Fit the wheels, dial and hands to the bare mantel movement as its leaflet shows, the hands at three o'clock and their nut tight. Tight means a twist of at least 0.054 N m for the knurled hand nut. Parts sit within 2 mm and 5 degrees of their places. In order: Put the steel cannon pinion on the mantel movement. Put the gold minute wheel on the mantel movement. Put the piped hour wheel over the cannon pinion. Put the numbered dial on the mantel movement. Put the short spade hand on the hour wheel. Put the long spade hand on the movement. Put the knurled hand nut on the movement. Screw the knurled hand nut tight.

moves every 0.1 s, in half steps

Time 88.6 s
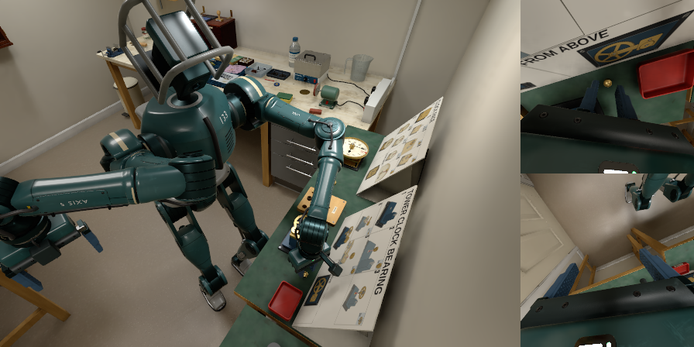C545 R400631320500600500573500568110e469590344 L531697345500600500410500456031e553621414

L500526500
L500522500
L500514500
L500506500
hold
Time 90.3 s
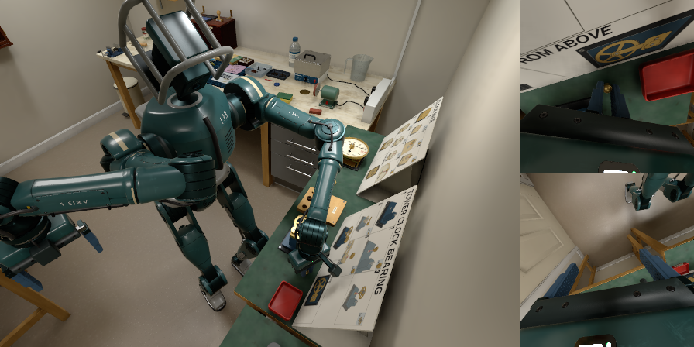C545 R400631320500600500573500568110e469590344 L532697346500600500411500454015e554620415

L524416548500476500500
L534414572500464500500
L544422589501454502500
L550440599501450502500e542456605
L554466606502446501500
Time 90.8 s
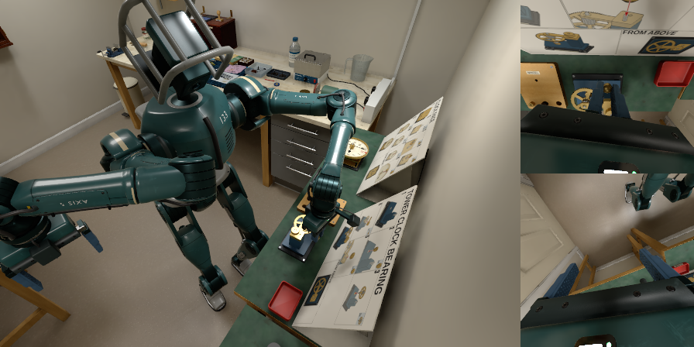C545 R400631320500600500573500568110e469590344 L542676365500600499432500427015e565607436

L553486608502446501500
L554498606502446501500
L554502606502446501500
L553502608502446501500
L553502608502446501500
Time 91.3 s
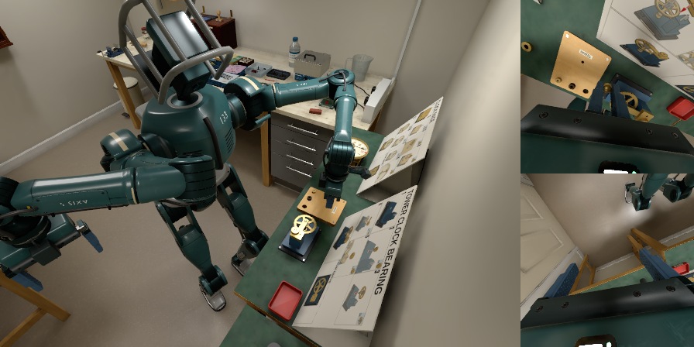C545 R400631320500600500573500568110e469590344 L557674394500600500476500403015e570607468

L554502606502446501500e486514612
L554500606502446501500e477512608
L552500606500446500500
L552500606500448500500
L554502606502448501500
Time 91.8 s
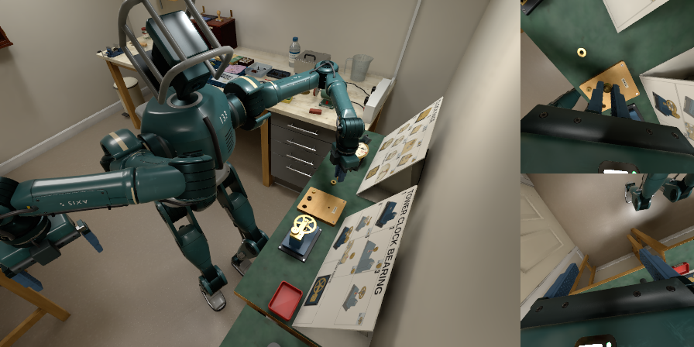C545 R400631320500600500573500568110e469590344 L571674423500600499527499404015e563613498

L554500604502446501500
L554500604502446501500
L554500606502446501500
L554502606502446501500
L552502606502448501500
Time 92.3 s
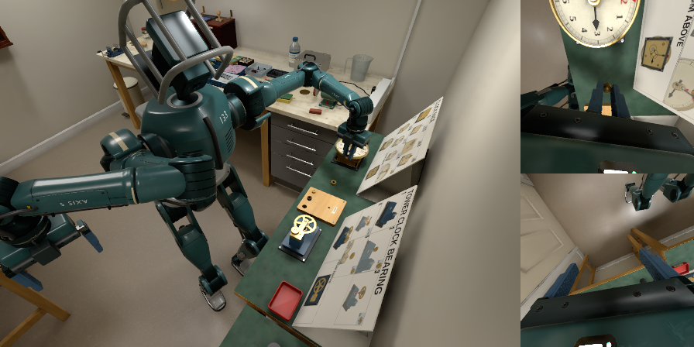C545 R400631320500600500573500568110e469590344 L586674451499600500571500429015e549621517

L552500604501450498500e459526536
L550500599501450498500e468526526
L542500582502458501500
L531502562502468501500
L518508538501480498500
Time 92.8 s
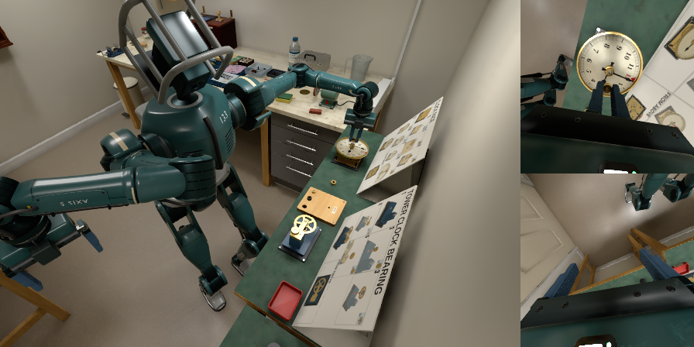C545 R400631320500600500573500568110e469590344 L598674475499600500593501464015e541625524

L510512517501492498500
L505512505
L502510501
L500506500500500500500
hold
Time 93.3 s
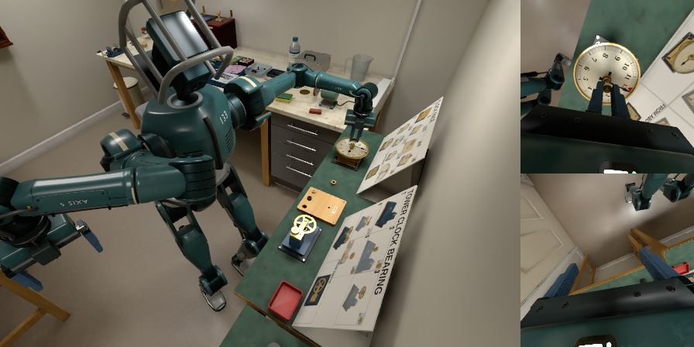C545 R400631320500600500573500568110e469590344 L600677477500600500594500467015e541626525

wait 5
L500502500
L498506499
L498508499
L500510500
L500512500
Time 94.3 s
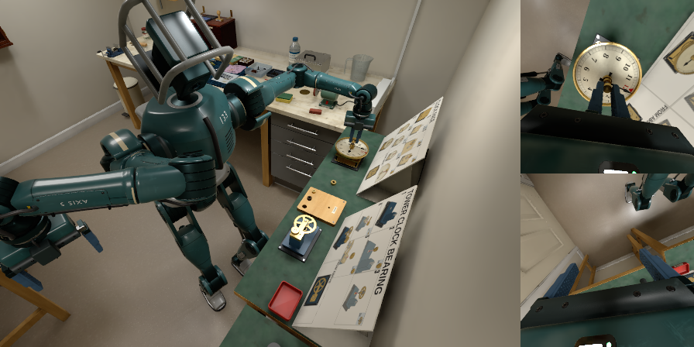C545 R400631320500600500573500568110e469590344 L600679477500600500594500467015e541625525

L500512500
L500508500
L500506500
L500504500
hold
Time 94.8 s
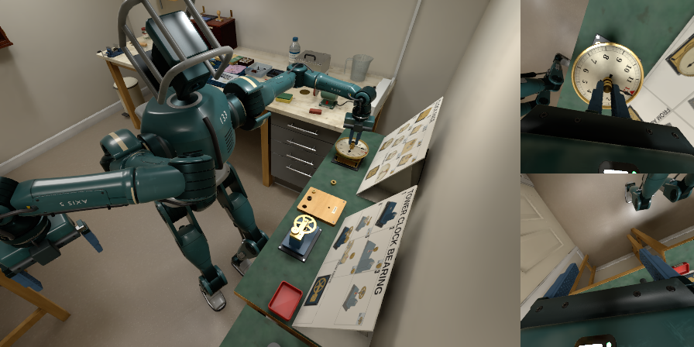C545 R400631320500600500573500568110e469590344 L599681477500600500594500467015e541625525

hold
hold
L500504500500528500500
L500504500500562500500
L500504500500588500500e498504501
L500504500500606500500
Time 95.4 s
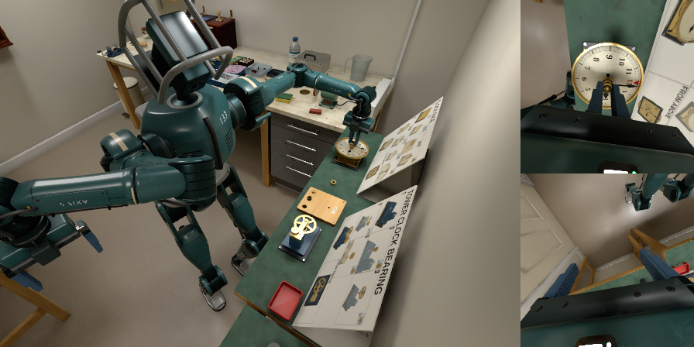C545 R400631320500600500573500568110e469590344 L599681477500600500568500426015e541625525

L500504500498616499500
L500504500498618499500e498502501
L500504500500616500500
L502504501500616500500
L502504501498616499500e498502501
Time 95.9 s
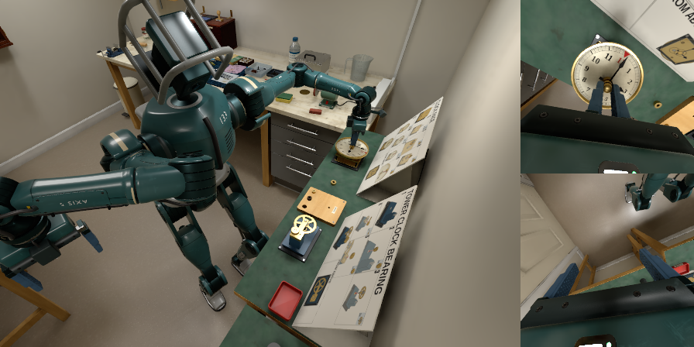C545 R400631320500600500573500568110e469590344 L599681477500600500467500406015e541625525

L502504501498618499500
L502504501500618500500
L502504501500616500500e498500501
L502504501498616499500
L502504501498618499500
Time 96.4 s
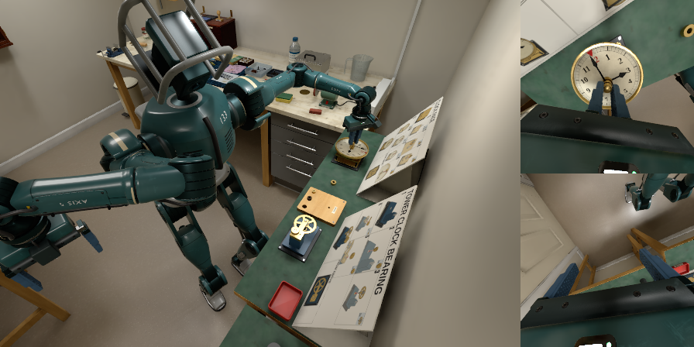C545 R400631320500600500573500568110e469590344 L600681477500600499401500485015e540625525

L502504501500618500500e500500500
L502504501500616500500
L502504501500616500500
L502504501500616500500e503502497
L502504501500616500500
